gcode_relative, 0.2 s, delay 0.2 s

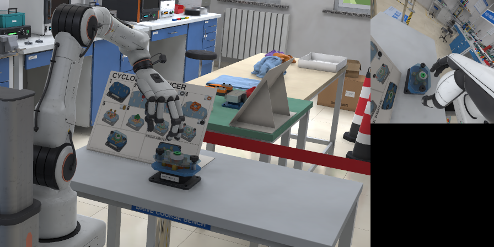R 543 -89 1008, -1 -1 -100, -42 -91 1, 88, tips 21 14 177, 34 128 178, 9 120 178, -14 57 94, -31 56 85. Base. Camera -1169 -853 1565, 89 36 -27, 39 -92 7

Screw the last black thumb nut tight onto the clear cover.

G91 G1 X-7.7 Y3.7 Z14.8 A-2.7 B1.0 C10.7 S134.1
M100 (thumb) 1.0 -10.5 -0.9
M100 (index) 0.2 6.6 0.8
M100 (middle) -0.2 10.9 0.0
